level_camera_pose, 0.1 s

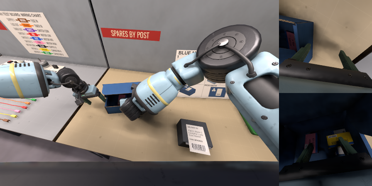R -49 451 358, -9 65 76, 99 0 12, 80. L -261 457 342, 21 97 12, -98 22 -3, 90. Base. Head 0 48. Camera 508, 0 74 67, 100 0 0
R488613339491565576599500512080 L435614336521597512402522497090 B500500500 E500500

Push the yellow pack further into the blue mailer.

R488613340
